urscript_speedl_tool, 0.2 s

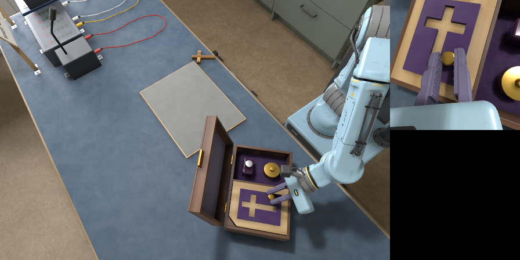R 163 793 188, -80 56 -20, -23 2 97, 17. Camera 890, -7 89 45, 100 7 0

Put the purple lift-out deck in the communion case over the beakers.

speedl(in_tool([-0.012, -0.001, 0.019, -0.04, -0.12, -0.03]), a=5)
rq_move(255)
